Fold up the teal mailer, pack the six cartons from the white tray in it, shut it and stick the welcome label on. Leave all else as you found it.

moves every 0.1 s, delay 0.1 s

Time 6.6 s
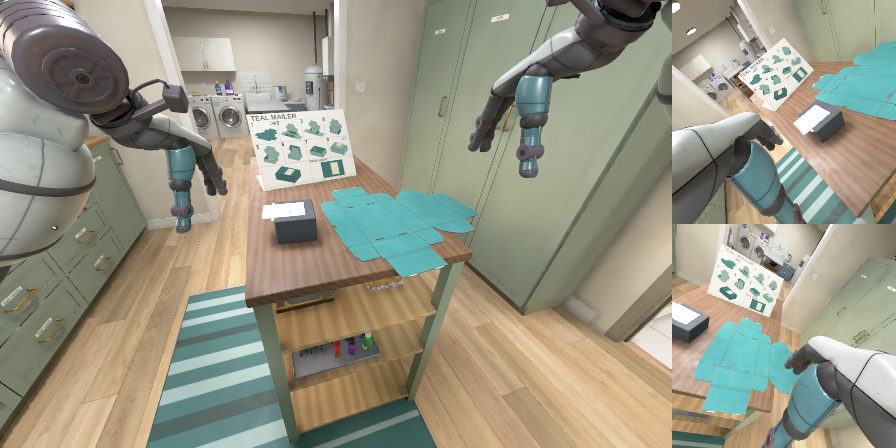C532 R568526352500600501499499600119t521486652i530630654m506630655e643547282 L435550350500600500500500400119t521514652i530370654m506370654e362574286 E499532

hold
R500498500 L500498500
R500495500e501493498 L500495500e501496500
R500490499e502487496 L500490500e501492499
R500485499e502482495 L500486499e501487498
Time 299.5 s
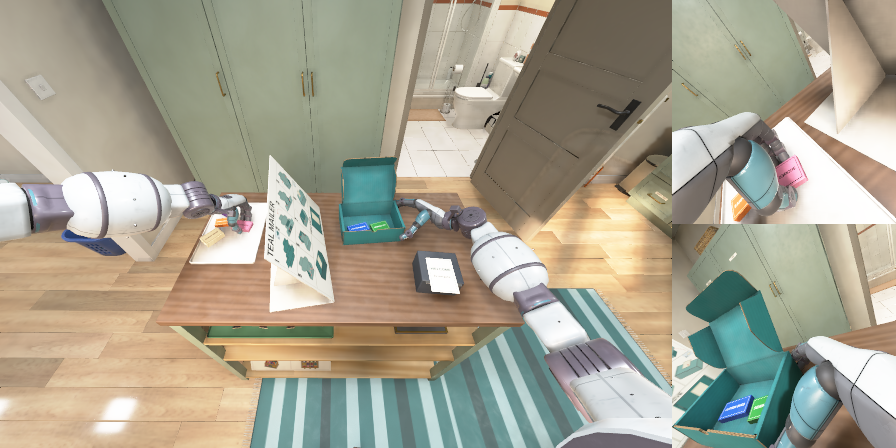C547 R555661407414550494493500600119t520478646i530642646m506641648e616627271 L411665406501600502480502402040t521474653i530414655m506414654e350551297 E500547

L501466500e494480495
L501455498
L501448497
L502442496499499500500e491474487
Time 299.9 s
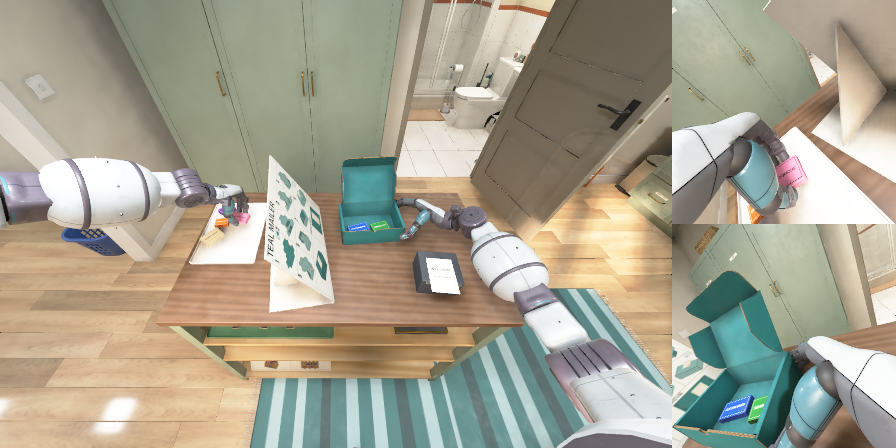C547 R555661407414550494493500600119t521478646i530643646m506641648e616627271 L411650405501600503480503402040t521474653i530414655m506414654e346542292 E500547

L502442495499498500500e492474487
L504442494499497500500e492476487
L506444492499496500500e493479487
L509444490499496500500e494481488
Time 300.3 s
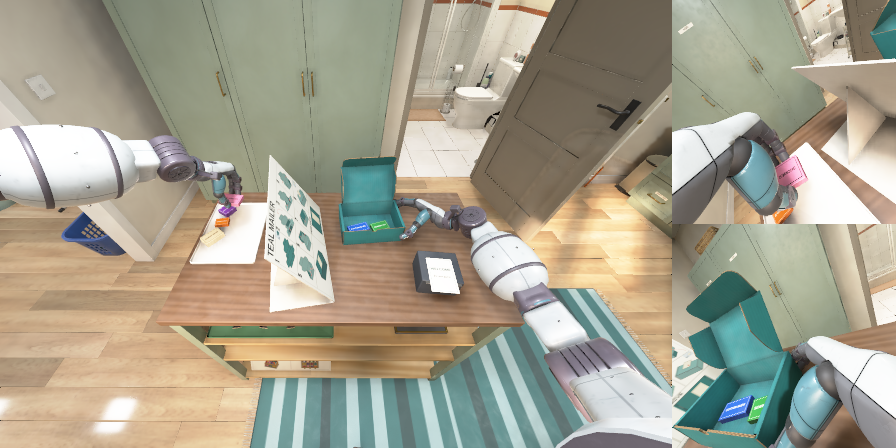C547 R555661407414550494493500600119t521478646i530643646m506641648e616627271 L412626403501600503483503401040t521474653i530414655m506414654e342533287 E500547

L512442490499496500500e496480490
L517447488499495500500e499481495
L524448488499495500500e502481499
Rt502509503 L532452488499494500500e506481506
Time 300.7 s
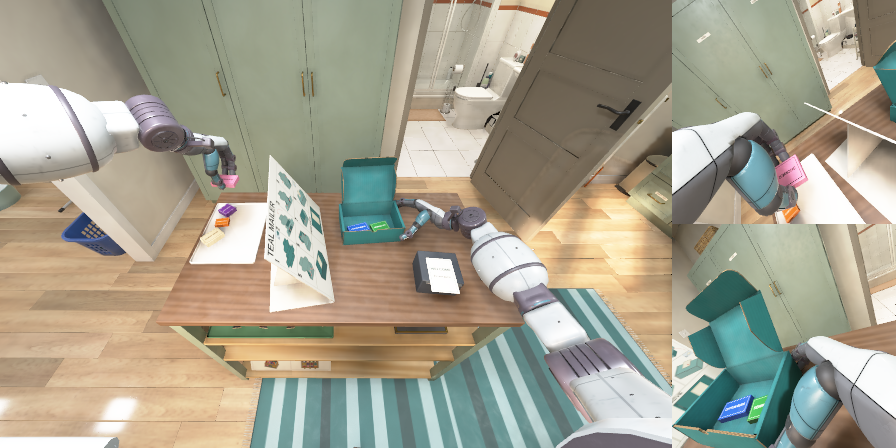C547 R555661407414550494493500600119t521478646i530643646m506641648e616627272 L417606400501600503489503401040t521474653i530414655m506414654e341527284 E500547

R500500500 L539457488499494500500e511480512
L545467489499494501500e516481520
L551471490500494500500e521479525
L555483491499494500500e526481531
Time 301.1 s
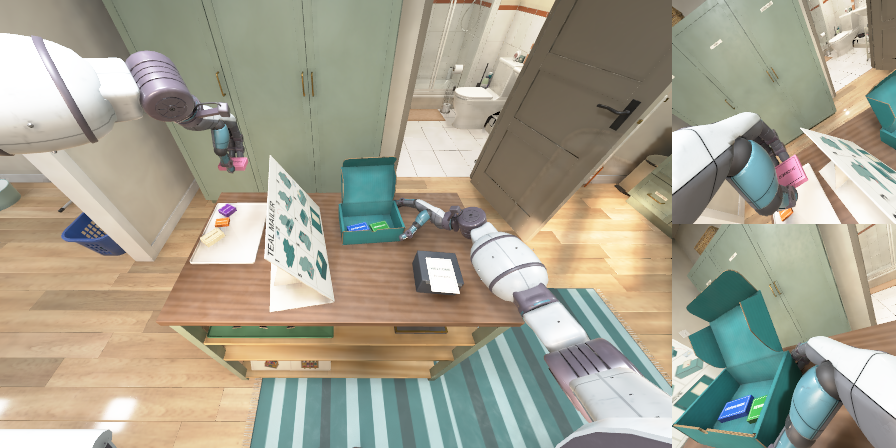C547 R555661407414550494493500600119t522478646i530642646m506641648e616627272 L434586394501600503499503400040t521474653i530414655m506414654e347517291 E500547

L557489493500494500500t500488498e531483535
L558496495500494501500e536486538
L558505496499494501500e540490540
L558510498500494500500e543493539
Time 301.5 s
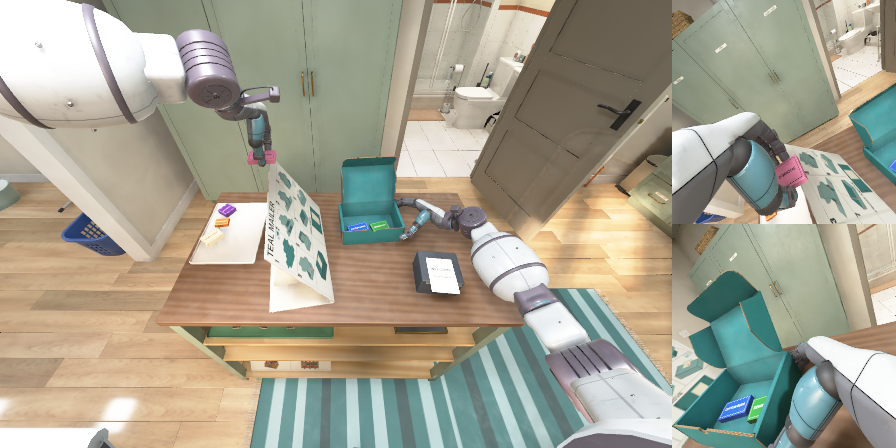C547 R555661407414550494493500600119t522478646i530643646m506641648e616627271 L457583390500600502508502400040t521474653i530414655m506414654e362511306 E500547

Rt499509503 L557514499500494500500e545496538
L555519499500494500500e547500538
L553523499500495500500e548504536
L552525499500495500500e548507533
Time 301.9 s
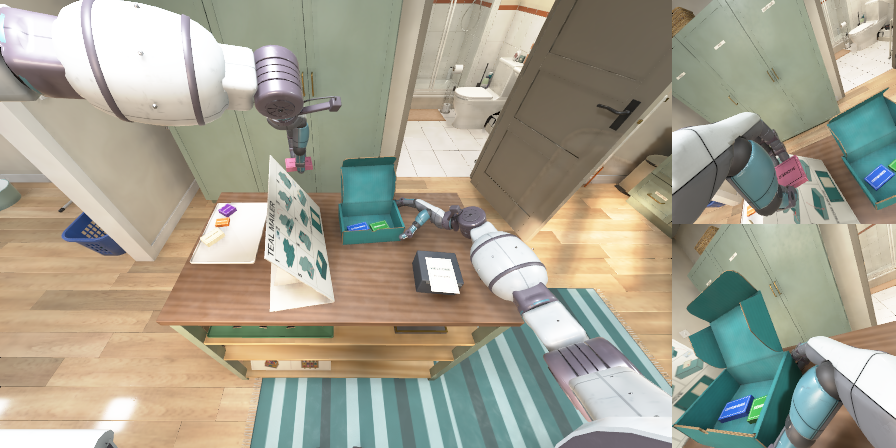C547 R555662407414550494493500600119t521478646i530643646m506641648e616627272 L481590390500600502517502401040t521474653i530414655m506414654e381511322 E500547

L552525499501495500500e551509531
L551528499501495500500e552513528
L550532499500495500500e552517526
L549531501500496500500e551518523
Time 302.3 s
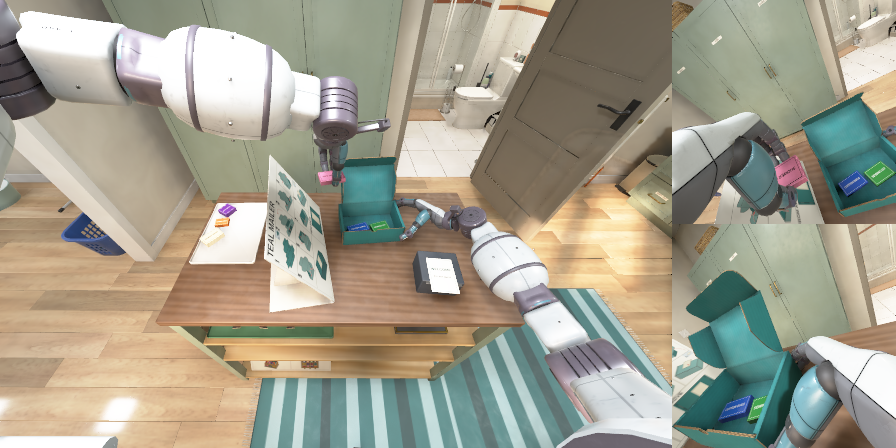C547 R555661407414550494493500600119t521479646i530643646m506641648e616627272 L502601389500600502524502403040t521474653i530414655m506414654e403516333 E500547

L547534501500496500500e551522520
L545536503501497500500e550524517
L544535505501497500500e549524513
L541540508e547528511
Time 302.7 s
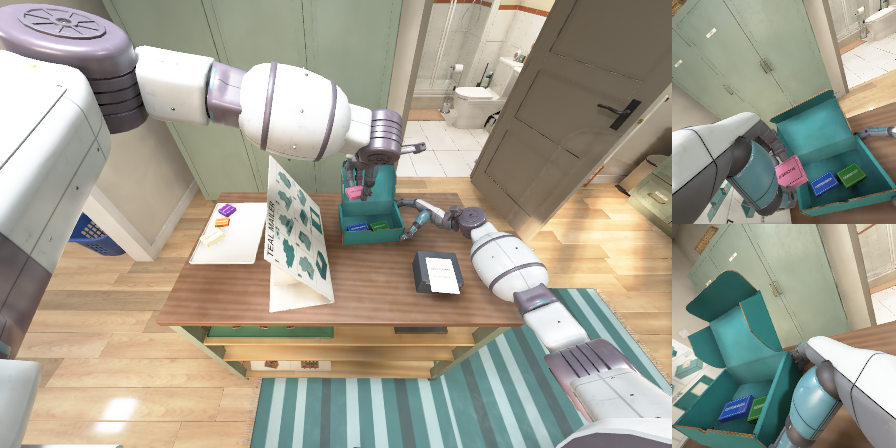C547 R555661407414550494493500600119t521479646i530642646m506641648e616627272 L522615390500600502529502404040t521474653i530414655m506414654e424525341 E500547

L539541512e543530508
L534542517e540531506
L529543521e536532503
L520540524e529530501
